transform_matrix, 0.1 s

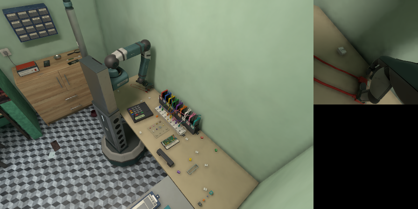R 443 -24 0, -1 -3 -100, 100 -5 0, 17, tips 17 24 106, 17 69 108, 6 43 75. Base. Camera -541 -1028 1249, 51 46 -73, 68 -73 1
matrix: 0.053 0.999 -0.005 0.443 0.998 -0.053 -0.033 -0.024 -0.033 -0.004 -0.999 0.000; gripper: 0.017; thumb: 0.017 0.024 0.106; index: 0.017 0.069 0.108; middle: 0.006 0.043 0.075
base: 0.000 0.000 0.000

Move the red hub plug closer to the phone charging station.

matrix: 0.045 0.999 -0.004 0.452 0.998 -0.045 -0.034 -0.022 -0.034 -0.003 -0.999 -0.003; index: 0.016 0.069 0.108
